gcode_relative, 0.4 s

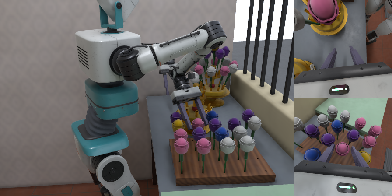R 330 -265 162, -2 -68 -73, -100 5 -2, 69. L 478 180 141, -11 -40 -91, -96 27 -1, 54. Base. Camera -320 -1118 704, 41 84 -36, 89 -45 -3

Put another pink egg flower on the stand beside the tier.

T1 G91 G1 X1.1 Y-0.1 Z-4.1 A0.0 B0.0 C0.0 S69.7
